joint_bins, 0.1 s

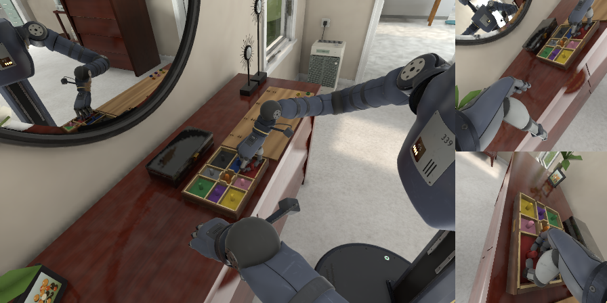R joints 34 43 -37 105 60 -68 -9, 531 -181 802, 0 0 -100, 68 73 0, 9, tips 18 29 107, 18 63 108, 6 45 65, -10 42 58, -22 41 52. L joints 101 63 -101 109 -90 51 -173, 539 226 951, 0 0 -100, -77 64 0, 96, tips 15 12 123, 21 -106 124, 4 -106 125, -13 -107 122, -28 -104 102. Torso joints 628. Base. Camera 443 475 1461, 19 -73 -65, -98 -18 -9

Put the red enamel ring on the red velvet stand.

129 128 128 128 128 127 128 31 128 127 128 128 129 128 128 128 128 128 128 128 128 128 128 128 128 128 128 128 128 128 255 128 128 128 128 128 128 128 128 128 128 128 128 128 128 128 128 128 128 128
